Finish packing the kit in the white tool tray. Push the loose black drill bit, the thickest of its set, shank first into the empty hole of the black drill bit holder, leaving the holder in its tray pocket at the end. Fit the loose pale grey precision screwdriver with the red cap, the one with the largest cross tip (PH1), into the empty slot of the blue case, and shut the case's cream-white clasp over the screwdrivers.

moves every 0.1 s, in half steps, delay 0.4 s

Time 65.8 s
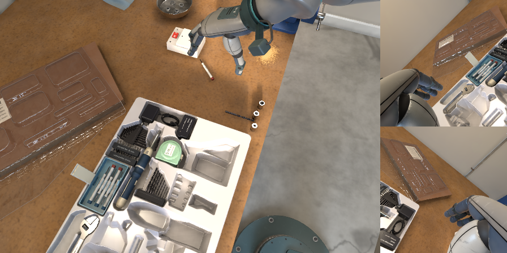C564 R509603341500600500413500550093t515490622i521603619m504605623r487605619l472601598e618556332 L462612236501600501587500450093t515510622i521397619m504395623r487394619l472398598e516582144

hold
Rm500499500
Ri498500500m500485501r500493502l500498501
Ri496500500m500461494r500464501l501481507
Ri495500500m501442477r501442485l504457503
Rm502449466r503439464l509440482
Rm502471471r504462462l509452467
Rm501490484r503484472
Rm501497493r501497491l502495487
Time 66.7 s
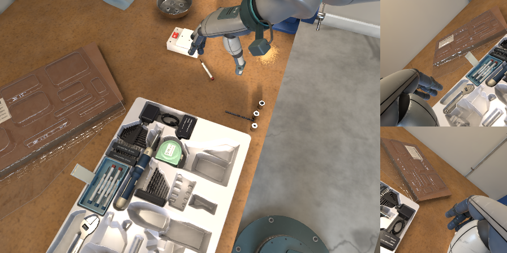C564 R509603341500600500413500550086t515490622i518603619m504577621r487583623l472590603e618556332 L462612236501600501587500450093t515510622i521397619m504395623r487394619l472398598e516582144

Rr500499497l501499498
Rr500499498l501499498 Lt507496501i500497499m500499500
Rr500499496 Lt534477501i501491496m500490498r500496499
Rr500500498 Lt556447489i503477487m500481494r498486493l497496497
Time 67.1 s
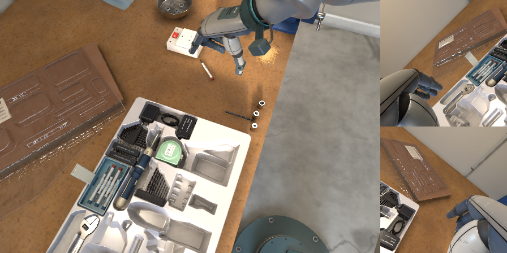C564 R509603341500600500413500550065t515490622i516603619m506537589r491532582l481534575e618556332 L462612236501600501587500450093t515510622i521397619m504395623r487394619l472398598e516582144

Rr500500498l501500498 Lt551422469i505471479m500465482r497476485l494491493
Rl501500499 Lt515414455i504474478m501470481r496471477l491485487
Lt486434461r497479481l492485485
Lt480465479i501497497m500491492r498493493l495494494
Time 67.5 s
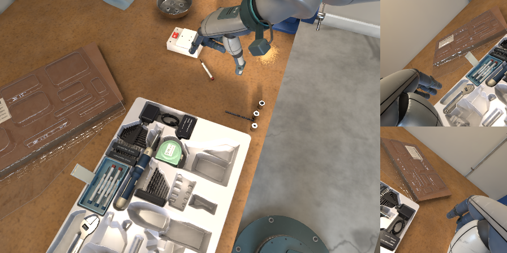C564 R509603341500600500413500550065t515490622i516603619m507536587r491531579l481533572e618556332 L462612236501600501587500450093t537498624i522390617m504389622r487392619l472398598e516582144

Lt486489496i499505506m500496497r499498498l498498498
Lt494507507i493527521m499518514r500506506l499501501
Lt492522512i491556527m499566522r502545522l501519514
Lt482536510i493574518m501596499r506589508l509557516
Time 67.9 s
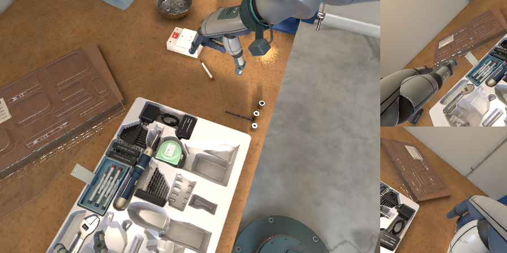C564 R509603341500600500413500550065t515490622i516603619m507536587r491531578l482532571e618556332 L462612236501600501587500450030t567403577i526361594m505356603r483361596l462382584e516582144

Lt471543500i498558506m503586469r508594476l516576495
Lt473535495m499547466l516563473
Lt483521495m499515481l513529473
Lt491511498m501504493r501505490l507508485
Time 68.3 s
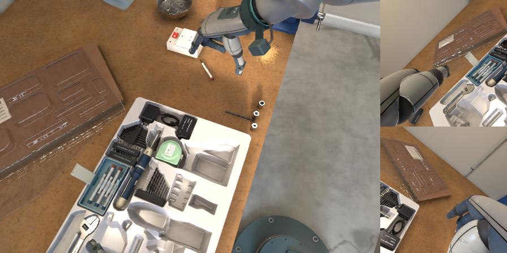C564 R509603341500600500413500550065t515490622i516603619m507536587r491531578l482532571e618556332 L462612236501600501587500450000t553412586i518401620m504396623r484388615l462393594e516582144

Rt500501500i500499500 Lt497502498i500503499m501502496r500502493l502503494
R508516503500512500500t500512500i499489503 L487520516504496511500t498502498i500503499
R519544507500532500500t500512500i499490503 L469550540512488528500t498501497i500504499l501501498
R525560510500542500500t500511500 L459570556516484537500i500503499
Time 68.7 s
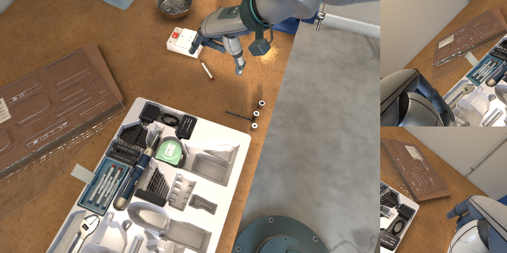C564 R509603341500600500413500550065t515490622i516603619m507536587r491531578l482532571e618556332 L462612236501600501587500450000t525452583i518445621m505462590r491467584l479466576e516582144

R525562510500546500500t500509495i500493499 L456578564520486540500
R527564510500548498500t500511487i500489489 L455578566519502533500
R527562510500546498500t500509487i501487484 L454576564515520523500
R527564508500546500500t501510489i501490486 L452578563512534516500
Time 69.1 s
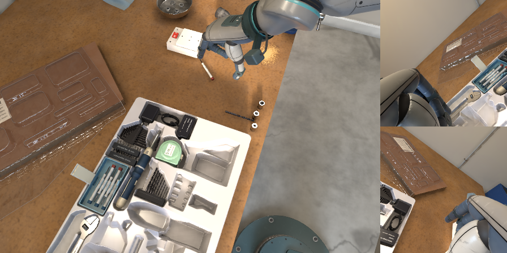C564 R512610342500600500422500563050t515501622i515594621m507536587r491531578l482532571e619555331 L457619242487599505589514456000t522455580i518449620m506464587r491468578l480468571e515583145

R525562510500546500500t502512492i502490492 L452574561508542513500
R527562510500546500500t502511495i502490497 L462562547503544507500
R527562510500546498500t501510497i501494499 L475542528496546501500
R523552508500538498500t500505499i500495500 L487520516494540499500
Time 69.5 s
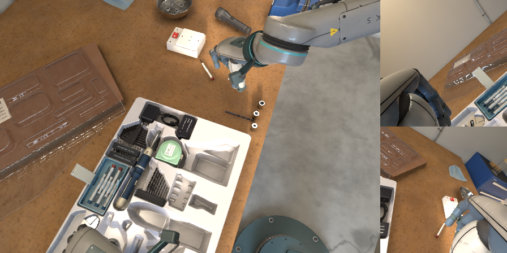C564 R517624344500600500449500586030t515513610i516580610m507536587r491531578l482532571e617553329 L446635256468593518581537454000t522455580i518450619m506464586r491468578l480468571e509585153

R515536504502526500500i500496500 L493506509496530499500
R512526504502520500500 L500506510496522497500e506430554
R512524504500518500500t500501500 L497508508496518497500
R511526506498518500500t500499500i500497499r500500499 L489504502496516499500e528390628
